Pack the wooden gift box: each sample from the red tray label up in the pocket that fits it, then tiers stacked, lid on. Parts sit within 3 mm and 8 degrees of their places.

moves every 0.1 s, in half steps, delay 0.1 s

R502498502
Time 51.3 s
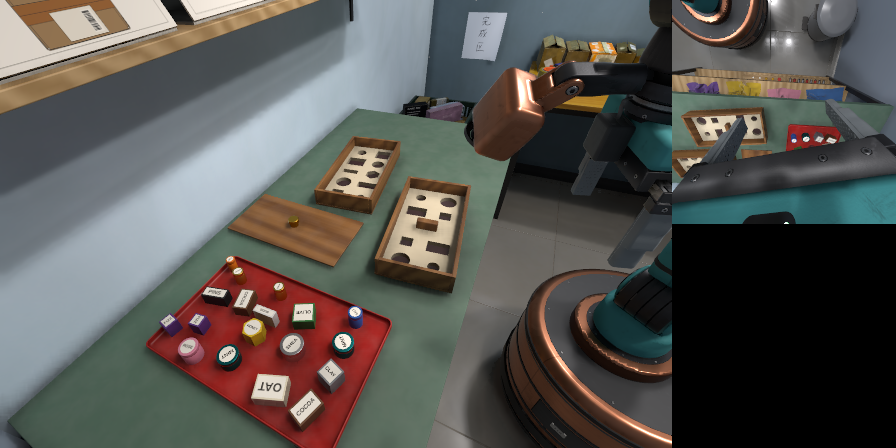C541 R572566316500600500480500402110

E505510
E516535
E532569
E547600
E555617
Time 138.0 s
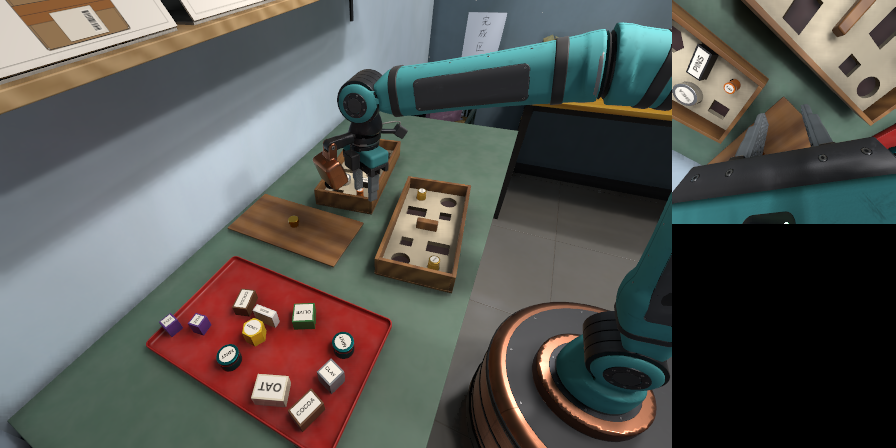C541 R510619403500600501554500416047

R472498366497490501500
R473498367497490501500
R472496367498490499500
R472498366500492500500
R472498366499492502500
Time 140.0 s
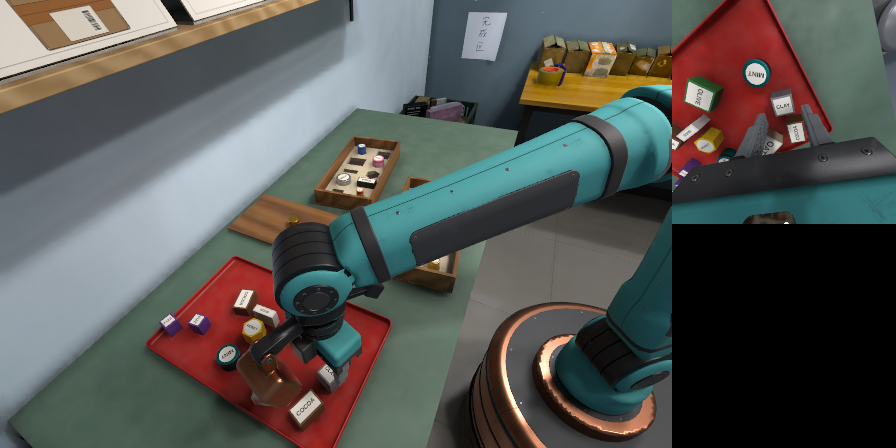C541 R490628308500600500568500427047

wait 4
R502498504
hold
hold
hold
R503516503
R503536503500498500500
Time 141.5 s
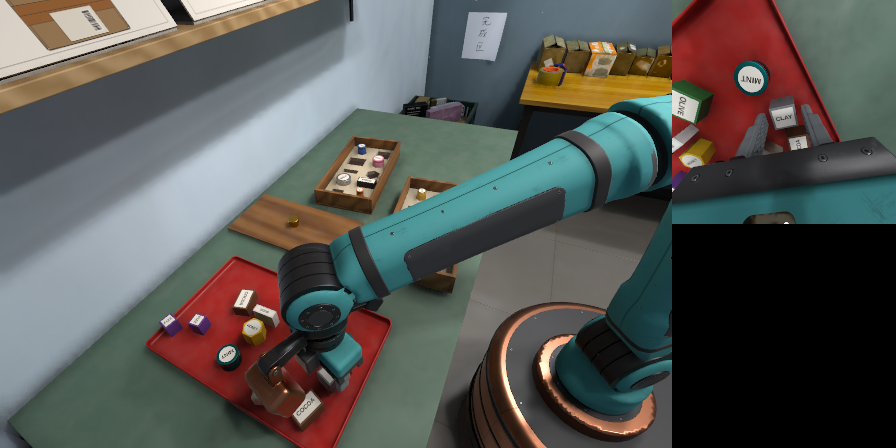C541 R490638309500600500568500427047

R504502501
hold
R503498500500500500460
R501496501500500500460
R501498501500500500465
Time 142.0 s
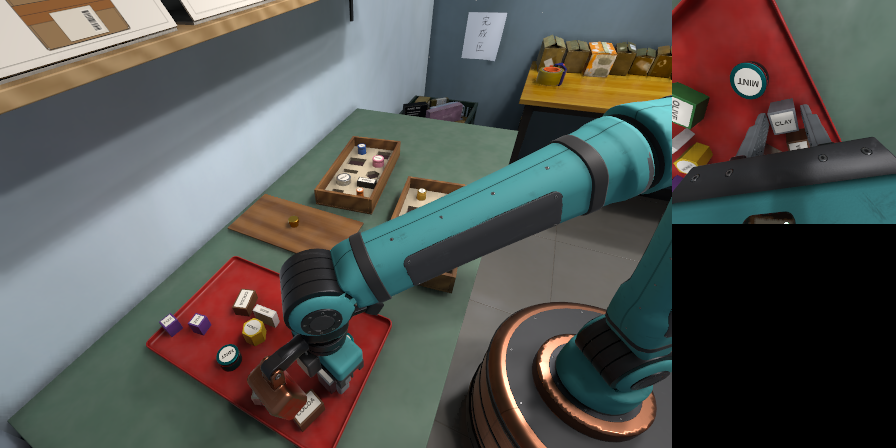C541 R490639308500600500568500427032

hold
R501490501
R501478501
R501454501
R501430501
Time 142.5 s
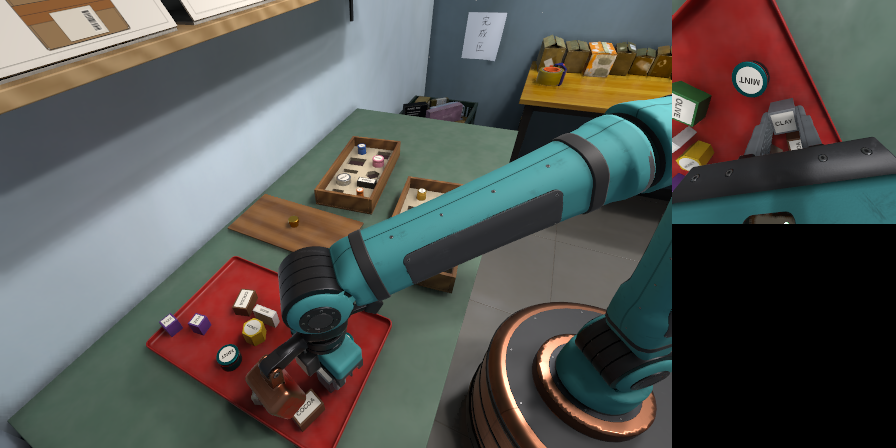C541 R490636309500600500568500427032

R503412511
R504410531500498500500
R503420561500496500500
R504436592500492500500
R502454613500490500500
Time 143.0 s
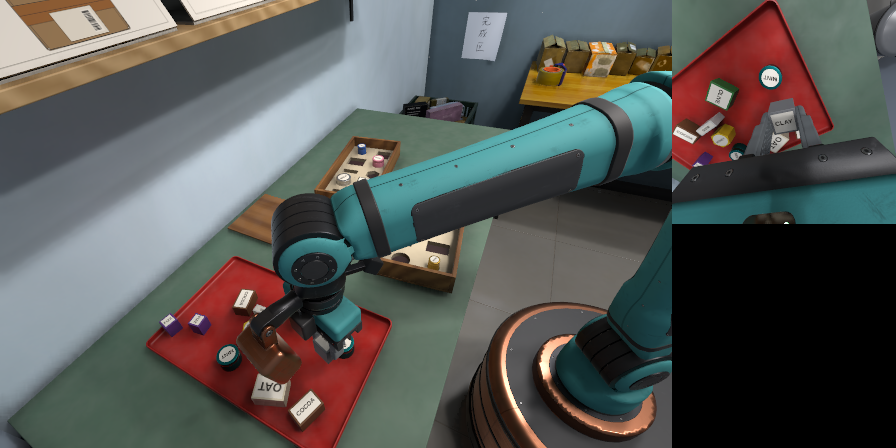C541 R490619317500600500570500429032

R504472624500488500500
R504484627500488500500
R506492629501486499500
R505496630503486500500
R505498631503486500500
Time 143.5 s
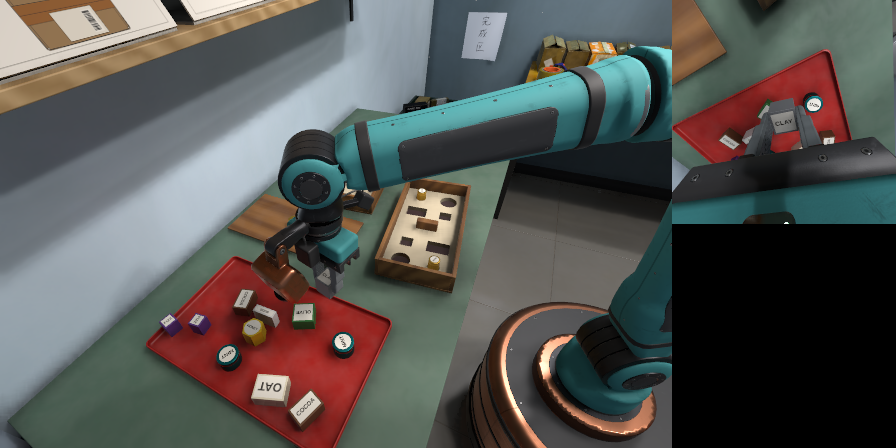C541 R491616345500600499577499436032

R504498630501486502500
R504498630500484500500
R504498630500484500500
R505498630503484500500
R506498629503484501500
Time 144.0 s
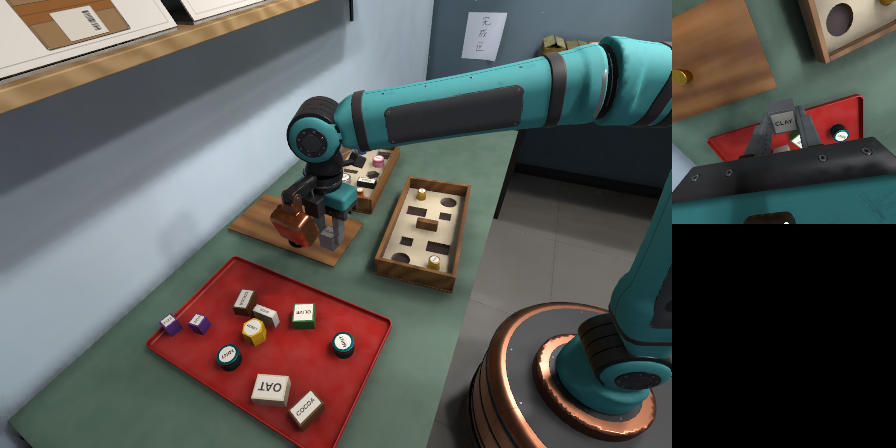C541 R491616374500600499584499446032

R505498628503484501500
R503500630502486499500
R504498630502486499500
R504500628502486499500
R505498629502486499500
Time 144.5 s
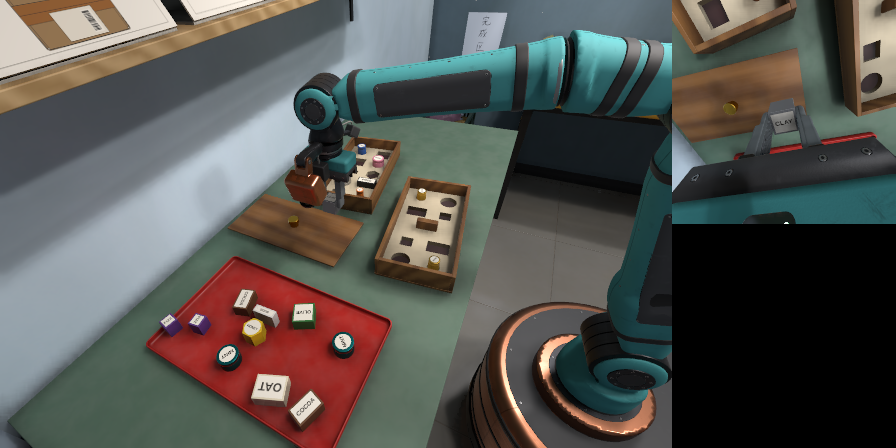C541 R492616402500600499590499456032

R503500628503488501500
R503500629503488501500
R504508621
R504516607500494500500
R503526585
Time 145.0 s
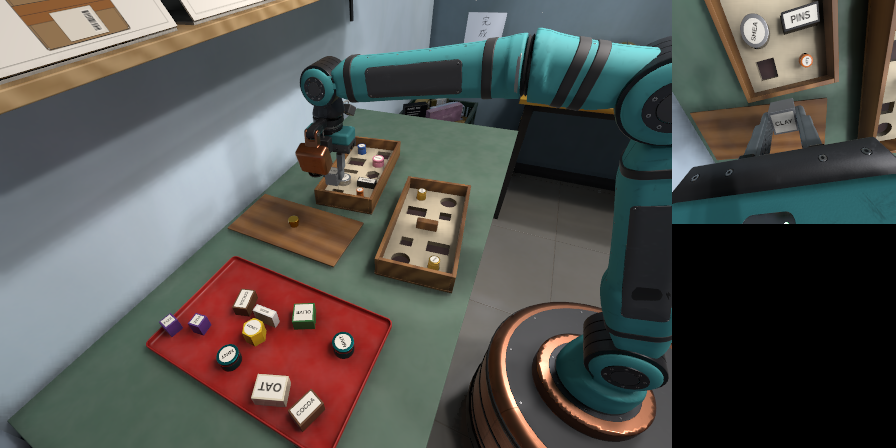C541 R493617430500600500593500463032

R502530564
R503530540
R503526523
R501520508
R501516502
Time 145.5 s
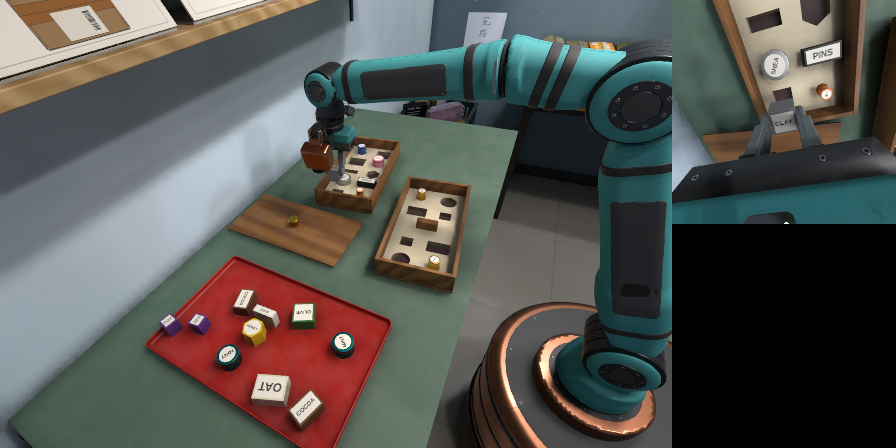C541 R493624440500600499593500463032

R501510497
hold
hold
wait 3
R500496496
R502496495
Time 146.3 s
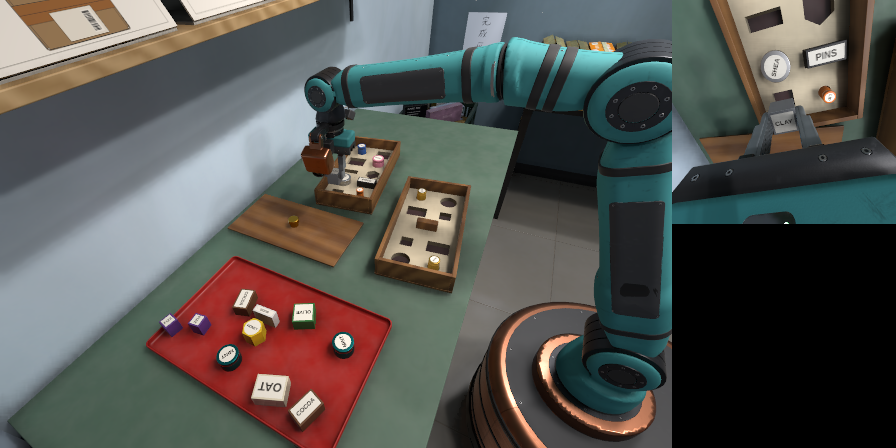C541 R493626440500600500593500463032

hold
hold
R501498497
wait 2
R501516497
R501536497
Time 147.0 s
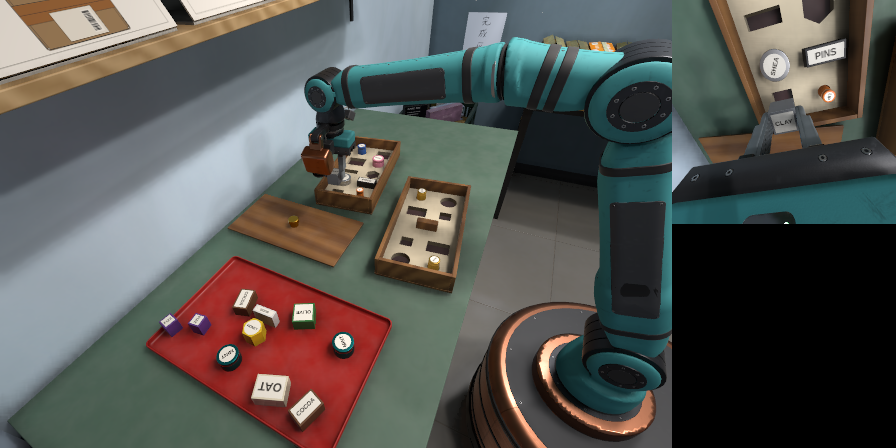C541 R493626439500600500593500463032

R502548499
R502544499
R502528499
R501518497
R501510497
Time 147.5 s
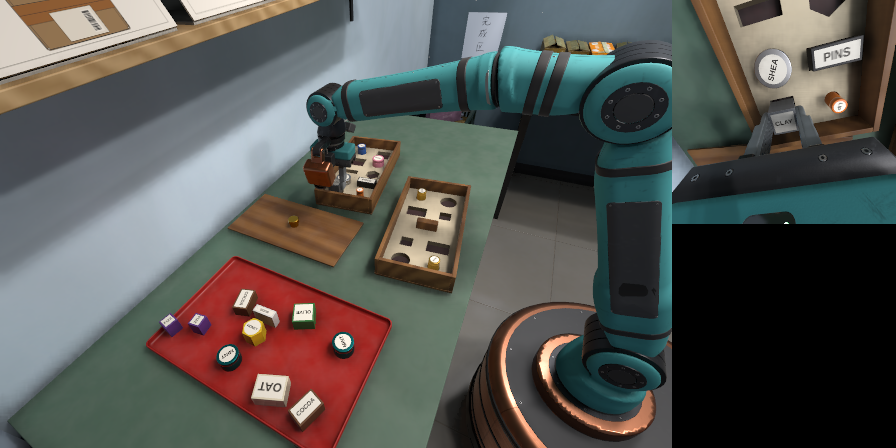C541 R493635440500600500593500463032

R501508497
hold
hold
hold
R501502497
R501508497
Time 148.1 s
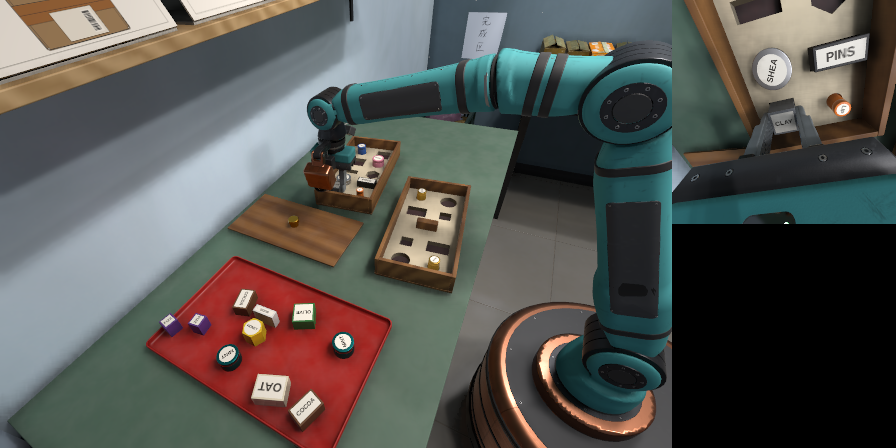C541 R493637439500600500593500463032

R501510497
R501506497500500500510
R502500499500500500508
hold
R502498499
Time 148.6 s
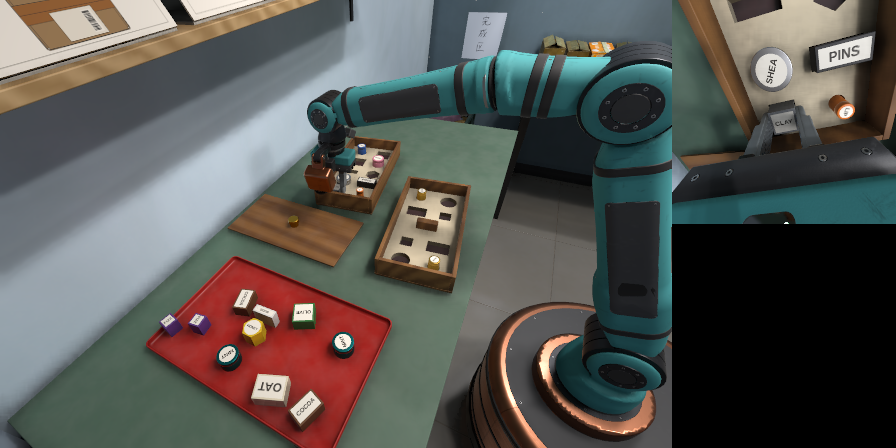C541 R493638440500600499593500463032

hold
hold
R501496497
R501484497
R501470497
R503446497
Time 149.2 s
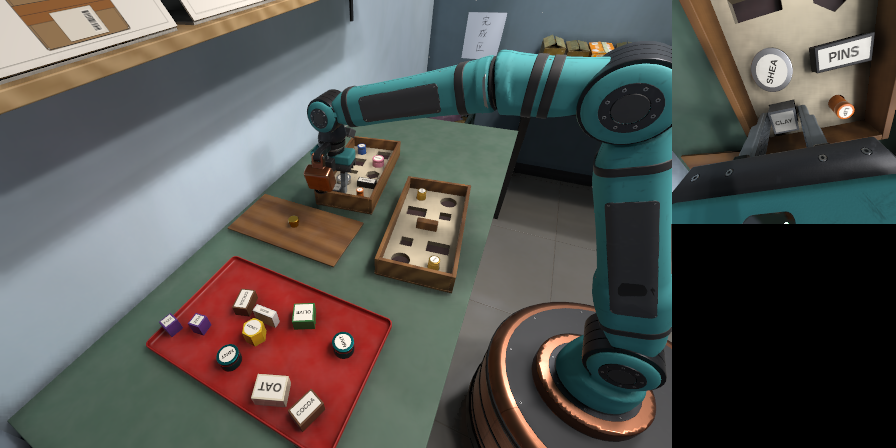C541 R493637439500600499593500463040

R500428494
R489418477
R471422454
R453440424
R438460402
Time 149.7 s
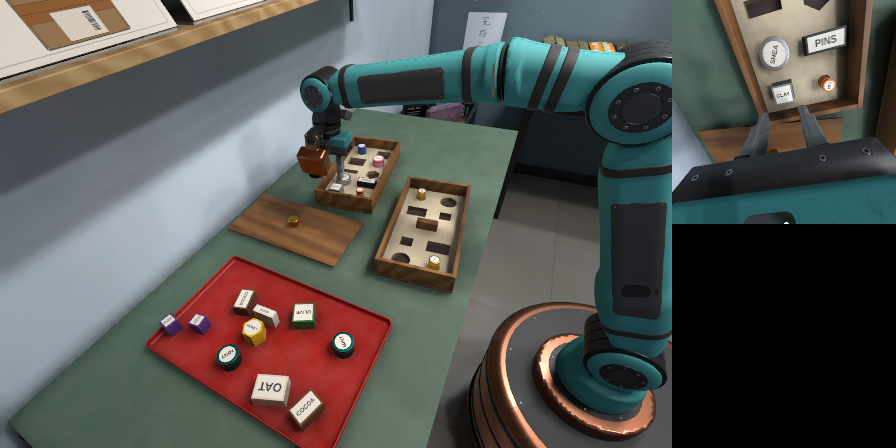C541 R488621433500600500593500463040

R428478389500498500500
R426490383
R426496383
R426498383
R425498383
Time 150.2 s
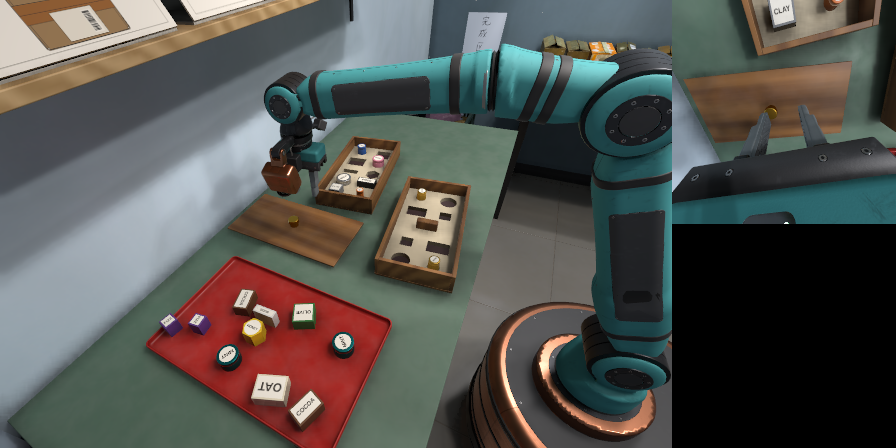C541 R472619408500600500593500464040

R425498383
R425496383
R426498383500498500500
R425498383
R426498385
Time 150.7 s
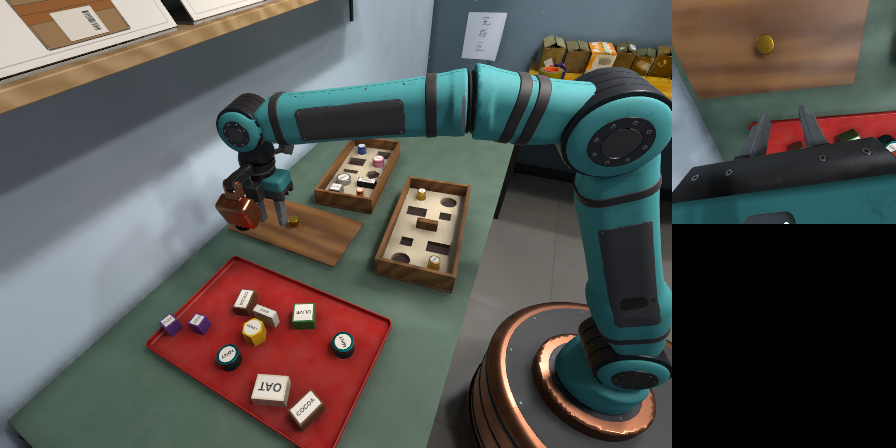C541 R455619382501600500594499465040

R424498385
R427498386499498503500
R426498385
R427500384
R425506385
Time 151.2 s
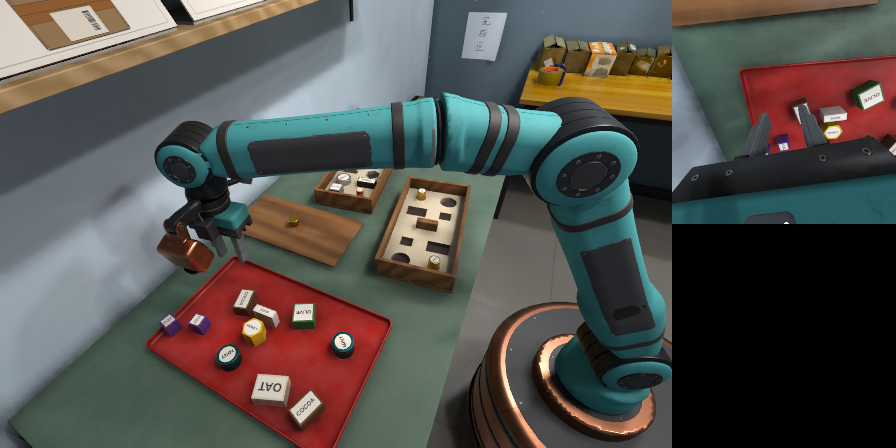C541 R438619357500600500594500466040

R428516390
R440530407
R454538427
R473538455
R485532476
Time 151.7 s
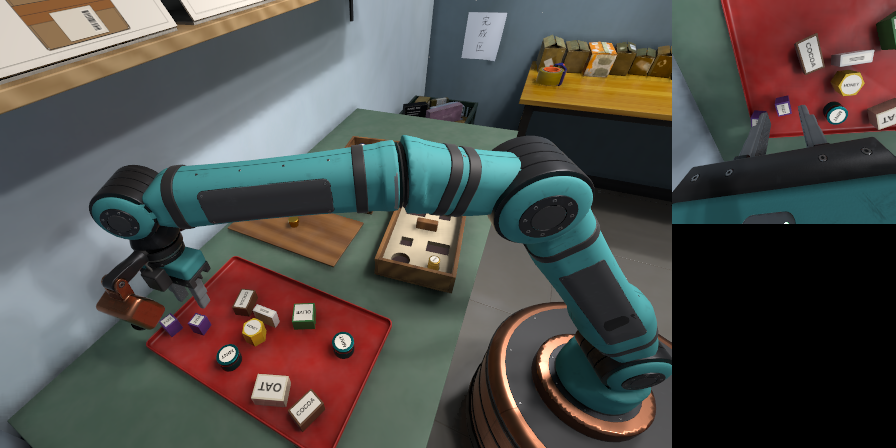C541 R425626337500600500594500466040

R497518491
hold
hold
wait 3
R501498504
R502498506
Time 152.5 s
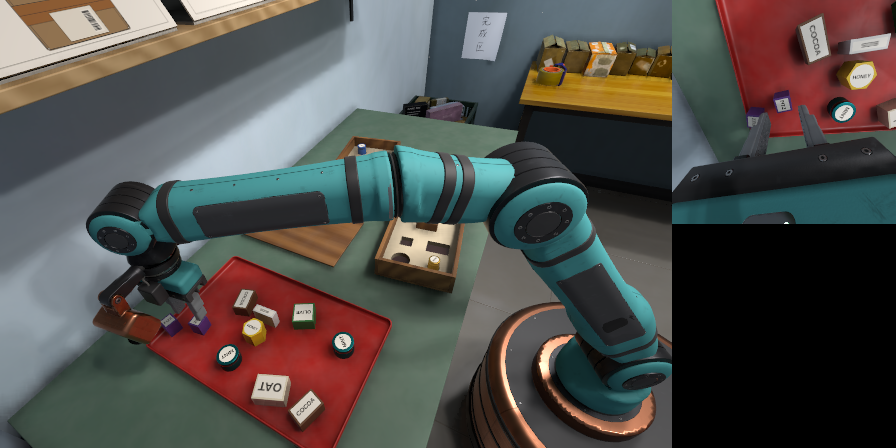C541 R424628336500600500594500466040

hold
hold
R503496503
hold
hold
R503516501
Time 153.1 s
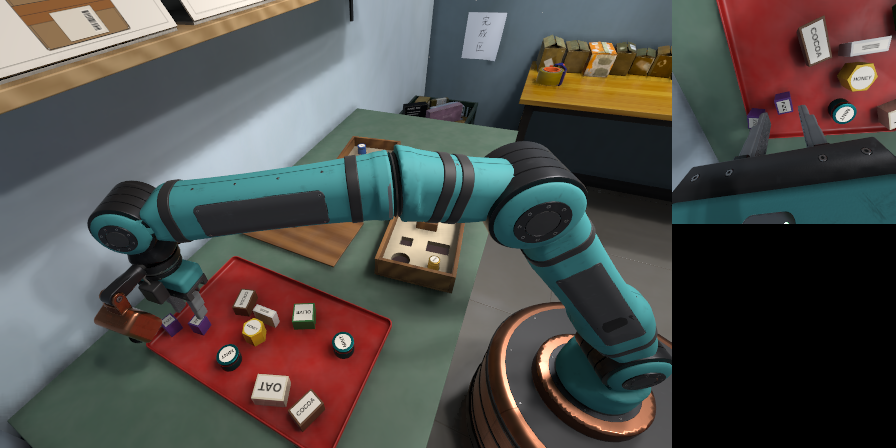C541 R424629337500600500594500466040

R503536501
R503550501
R503548501
R503536501
R503522501
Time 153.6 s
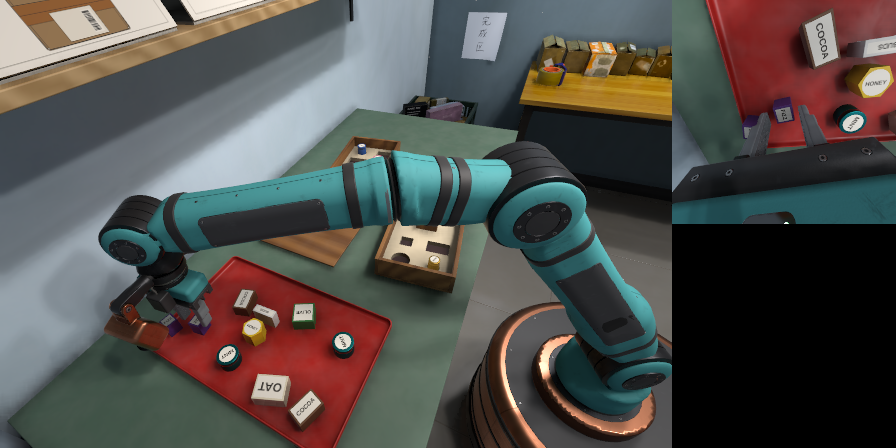C541 R424637337500600500594500466040

R503510501
hold
hold
R501496502500500500460
hold
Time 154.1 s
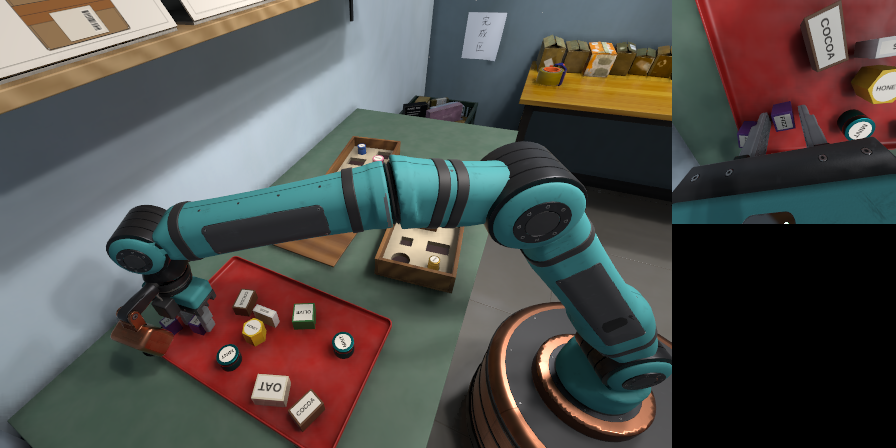C541 R425640337500600500594500466040

hold
hold
R503494501
R503484501
R503468501
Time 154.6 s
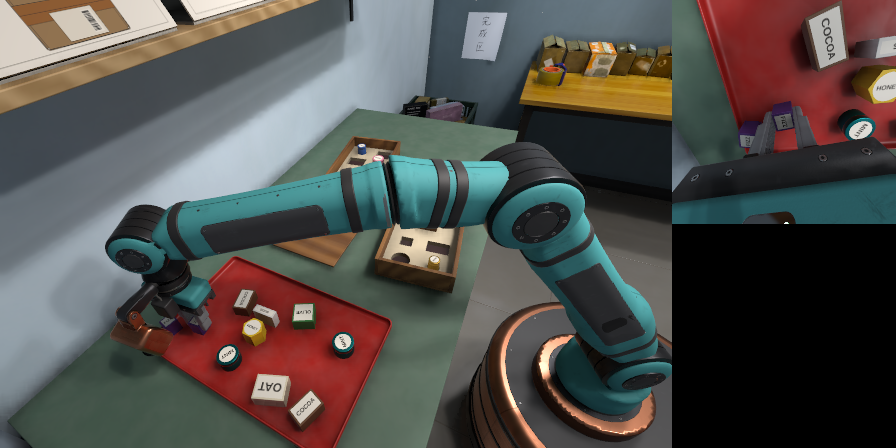C541 R424639337500600500594500466025

R503442501
R505418502
R523408511
R544410522
R576426538
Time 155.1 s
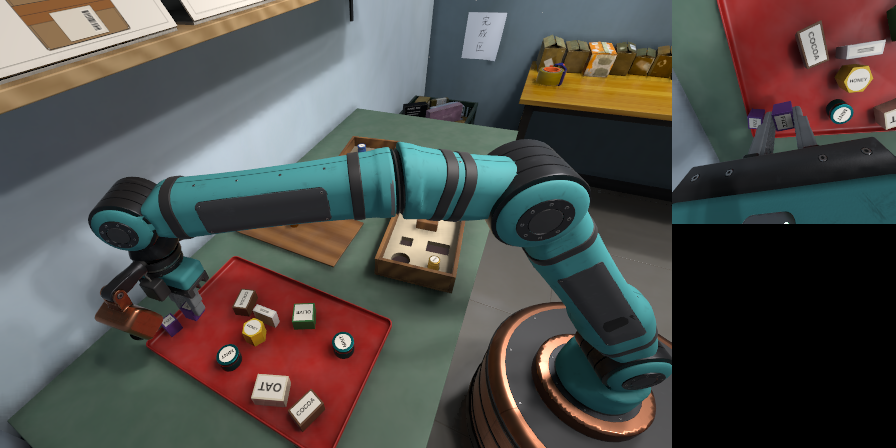C541 R427624338500600500594500466025

R600442551
R618464559
R623478563
R625490563499502498500
R624494565
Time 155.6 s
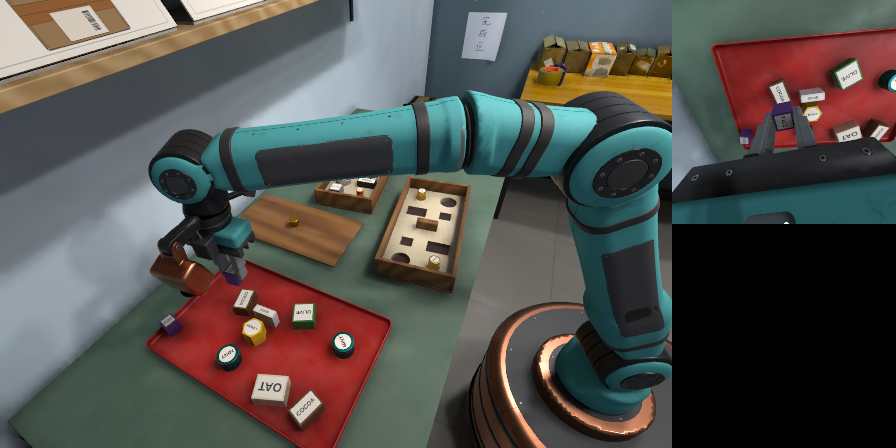C541 R451616350500600500594500465025

R625496562
R625496564
R626498562
R625498564
R624498562502502499500
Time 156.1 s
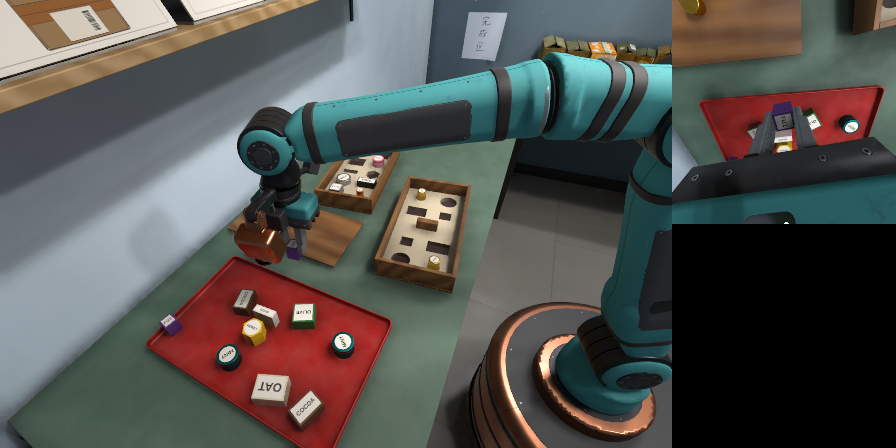C541 R479616364500600499594500465025

R624496562
R624496562
R624496561
R624496561
R626496561500502500500
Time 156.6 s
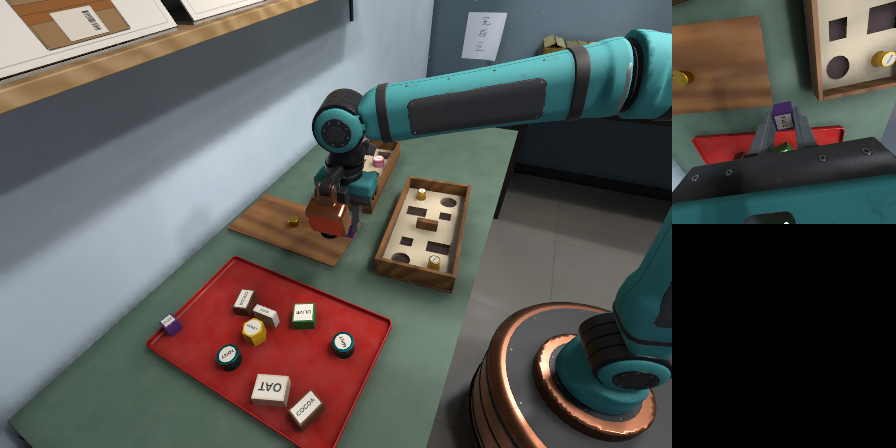C541 R506616378500600500593500464025

R624496561
R625498561
R624498563
R626498562
R626496562
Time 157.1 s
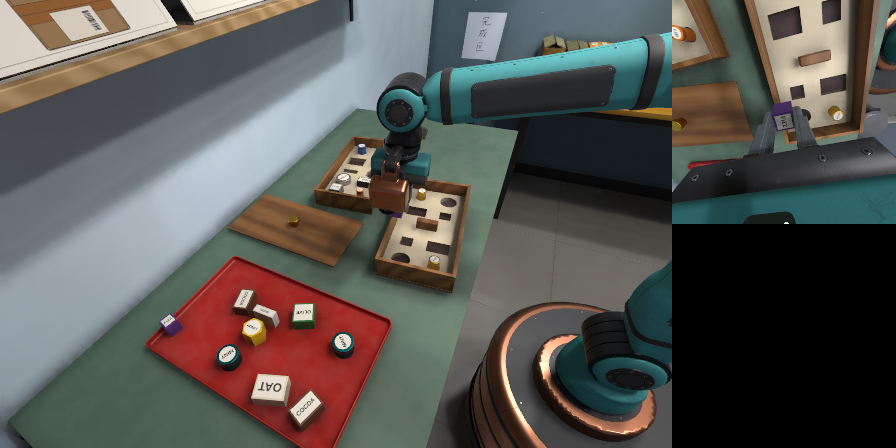C541 R534616392499600499593500463025

R623498561501502497500
R613506557
R597514550
R575524537
R556526527
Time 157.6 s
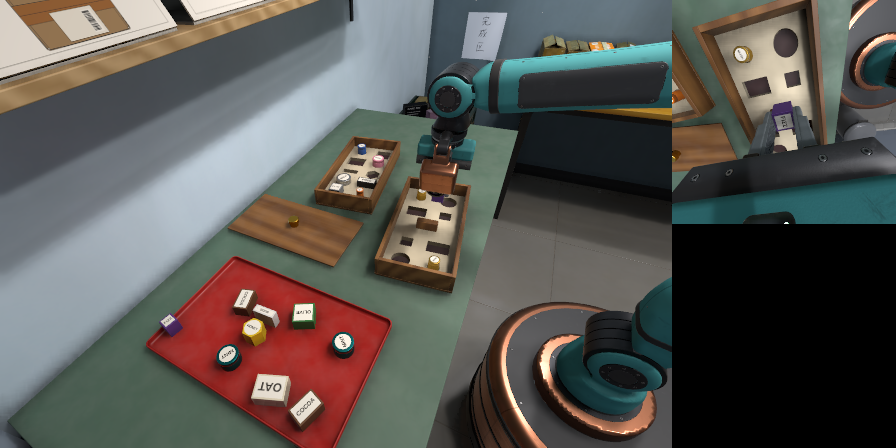C541 R557618404500600499593500463025

R535528516
R519524510
R508520503
R503514501
R502508499
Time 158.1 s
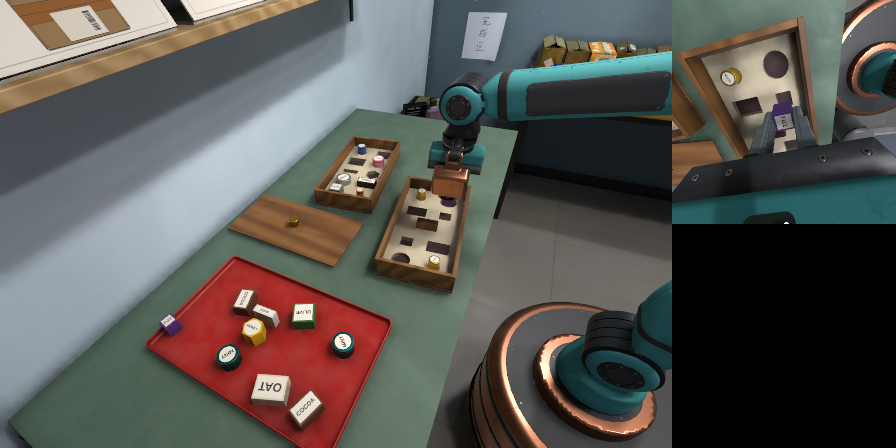C541 R561624406501600500593499463025

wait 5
R501498497
hold
hold
hold
R502518499
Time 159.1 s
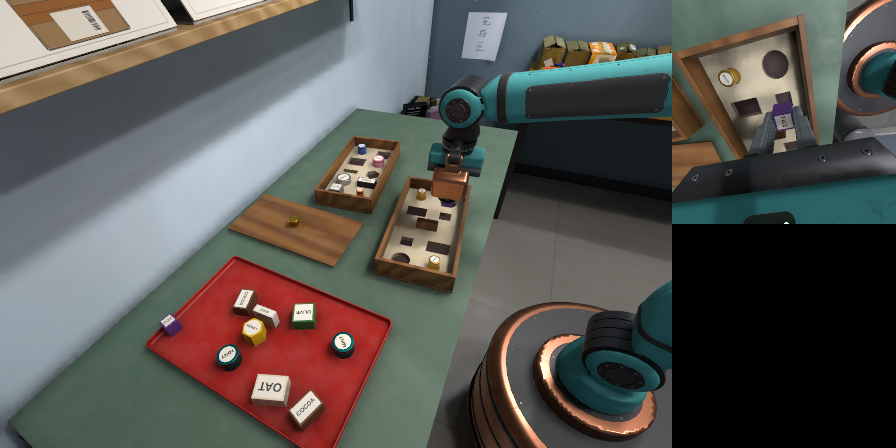C541 R561624406500600500593500463025

R502538499
R502550499
R502544499
R503530497
R501518497
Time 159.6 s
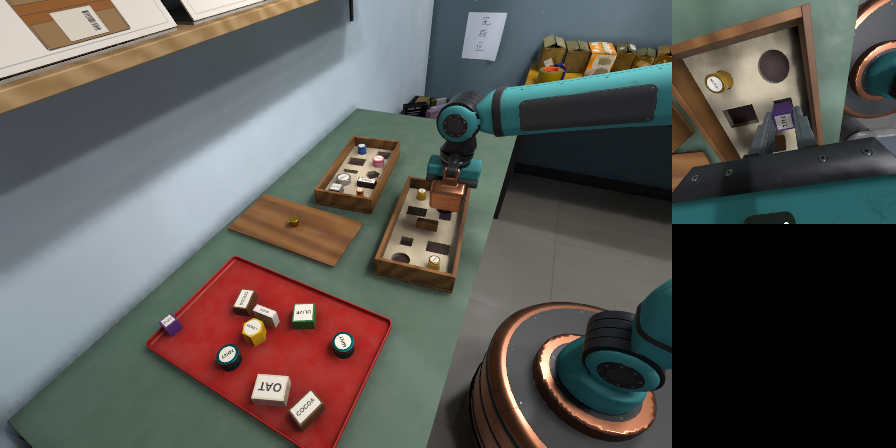C541 R561633406501600500593499463025

R501512497
R502508499
R502506499
hold
hold
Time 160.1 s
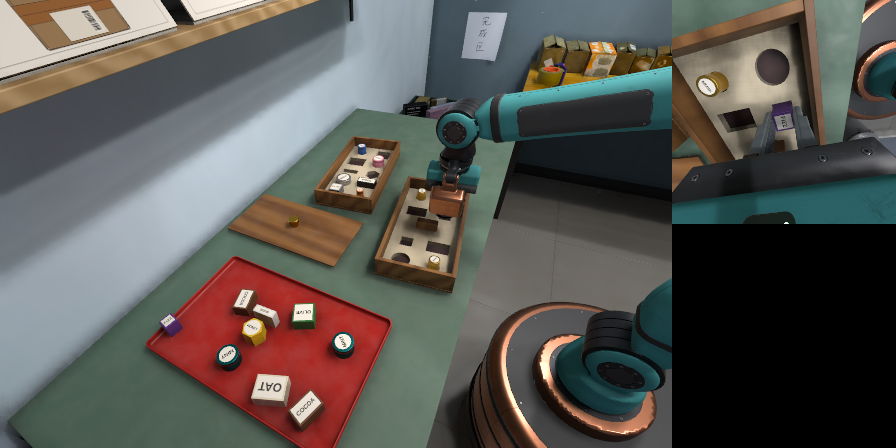C541 R562636406500600500593499463025

hold
R502502499
R502508499
R502510499
R502506499500500500510
R502502499500500500508
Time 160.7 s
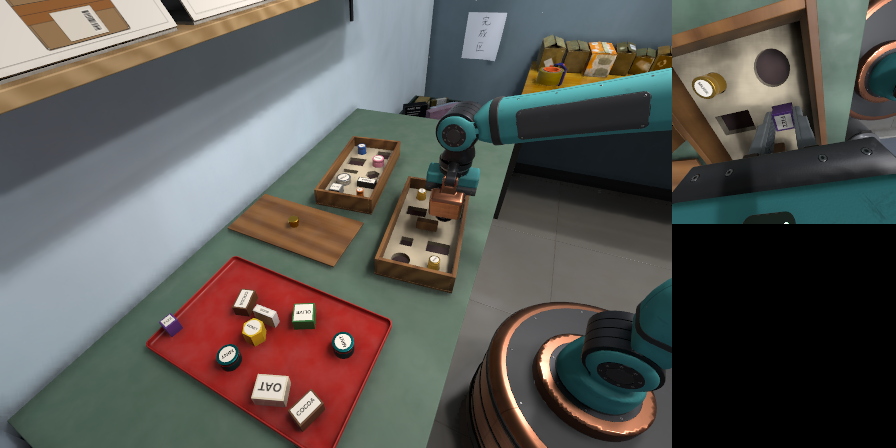C541 R561637406500600500593500463028

hold
hold
R502496499
R502486499
R502472499
R502452499
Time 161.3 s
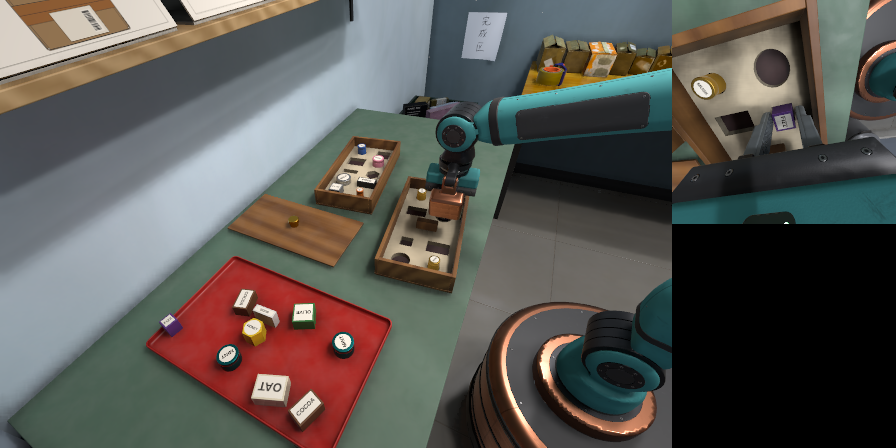C541 R562637406501600500593499463033

R499436496
R485426480501502502500
R468426459501506502500
R449442432500514500500
R433460413500520500521
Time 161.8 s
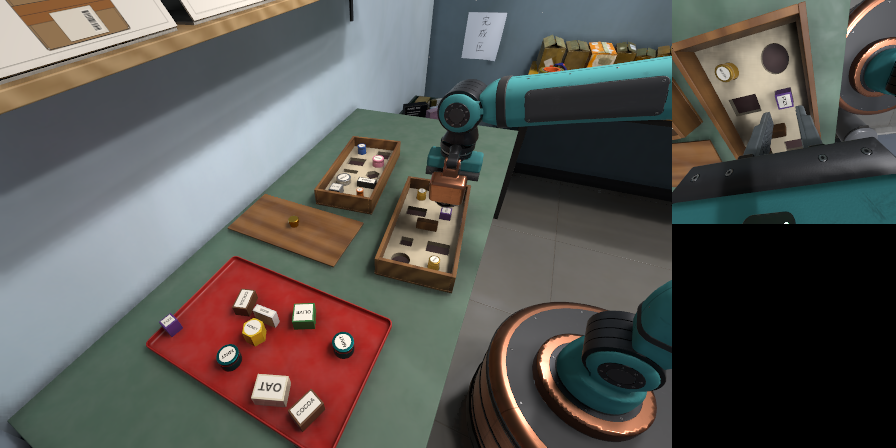C541 R558623402500600500592500461033

R423480401500522500500
R421490396498524501500
R420496396498526501500
R419498396498528501500
R419500395498528501500
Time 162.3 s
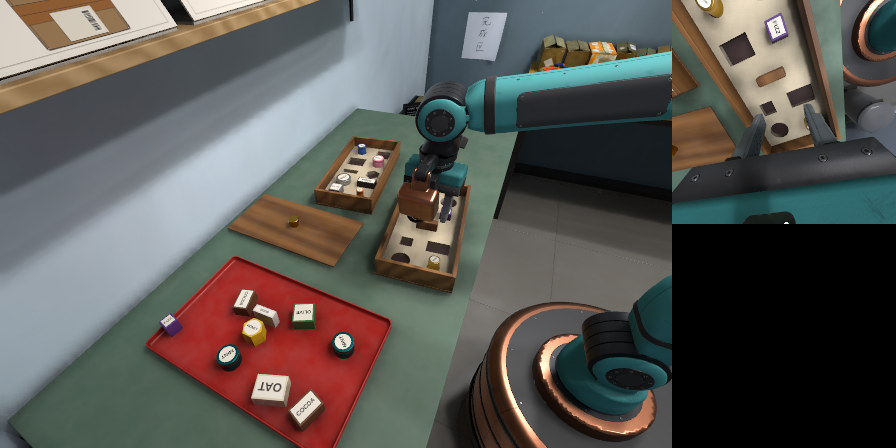C541 R541619380500600501583500445054

R419500395498528501500
R420498395498528501500
R420500395498530501500
R418500396499528501500
R418500395499528501500
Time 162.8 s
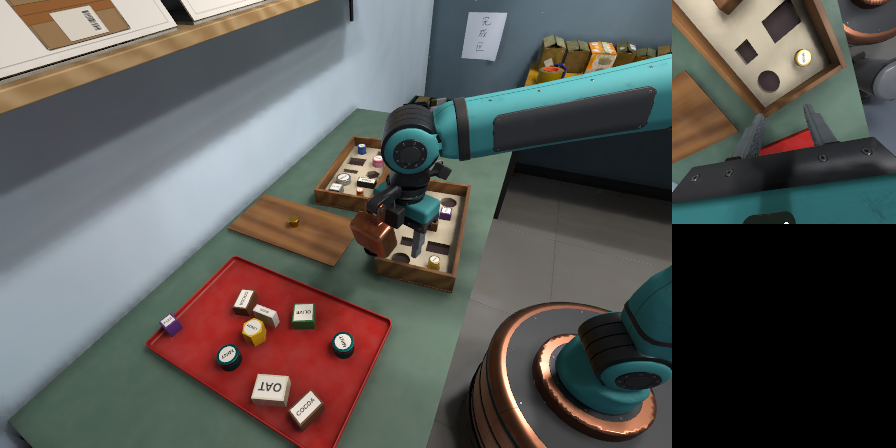C541 R523619357501600501569500428054

R417500395499526501500
R419500395499526502500
R420508398499522502500
R422518400499520502500
R432532414
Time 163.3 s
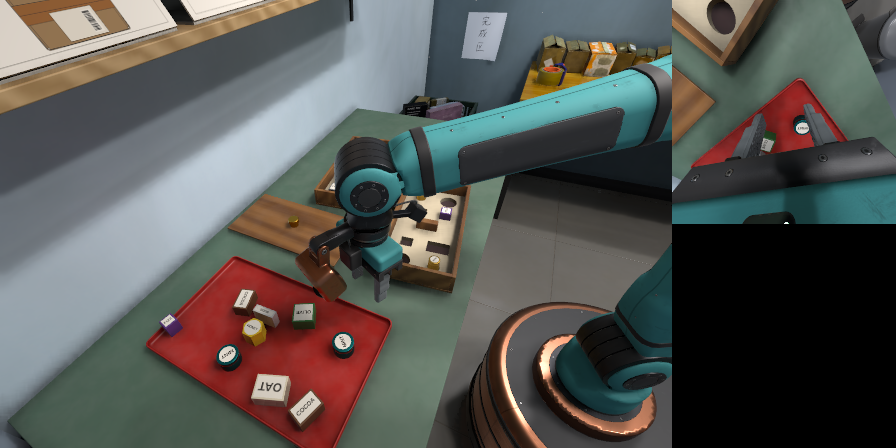C541 R505620334500600501554500416054

R448540432
R469540458
R484534479
R495520492
hold
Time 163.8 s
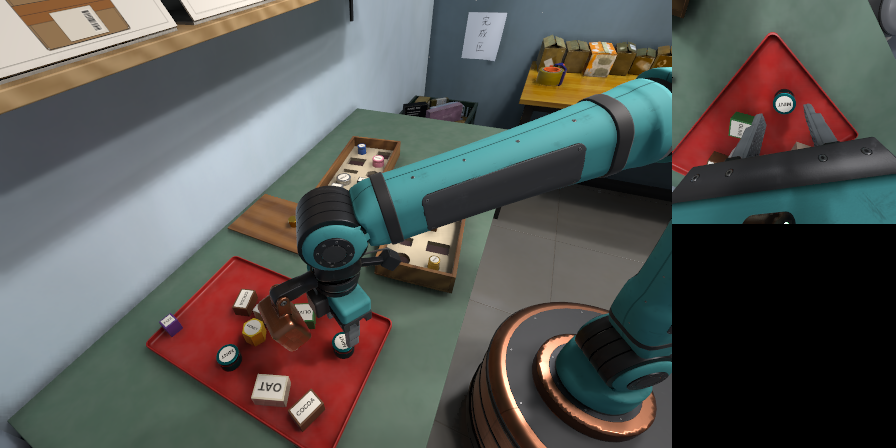C541 R496628323500600500551500414054

hold
hold
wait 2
R502498504
hold
hold
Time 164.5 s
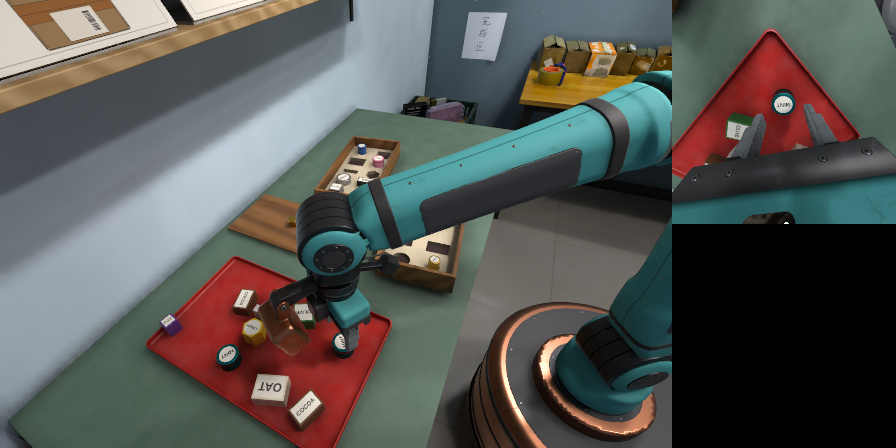C541 R495629323500600500551500414054

hold
R502516501
R502536501
R502550501
R502548501
R504536500
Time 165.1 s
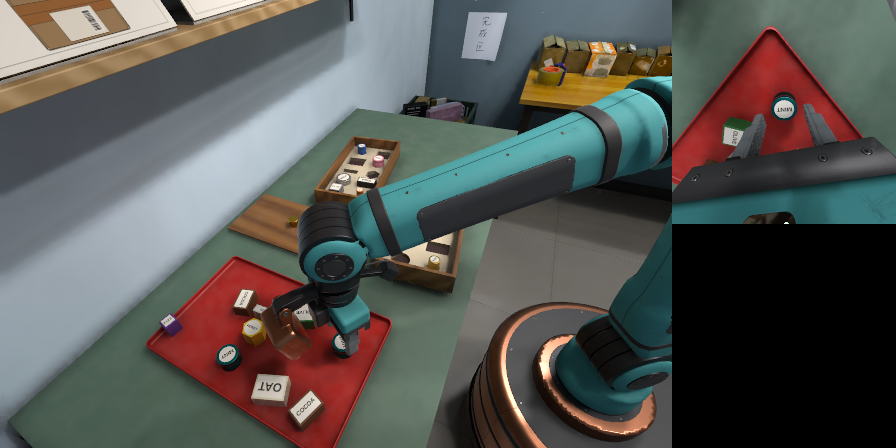C541 R495635323500600500551500414054

R502524501
hold
hold
hold
R503498499500500500460
